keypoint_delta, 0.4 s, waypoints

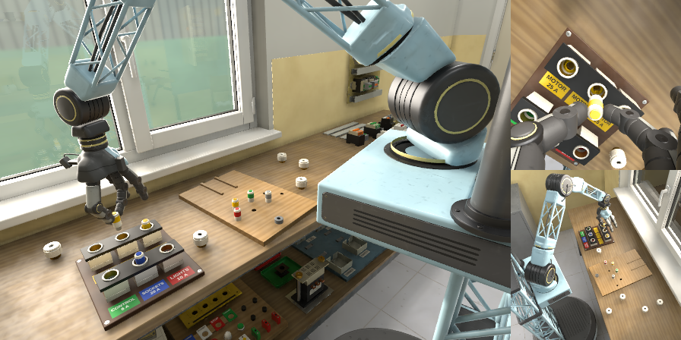R -385 406 676, 0 100 0, 21 0 98, 16, tips 0 -22 175, 30 98 175, 0 17 178, -30 95 176. Camera 544, -2 41 91, 100 5 0

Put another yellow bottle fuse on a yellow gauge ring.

R503506502501500514495500486t500506498i500500500m500489495r500500500
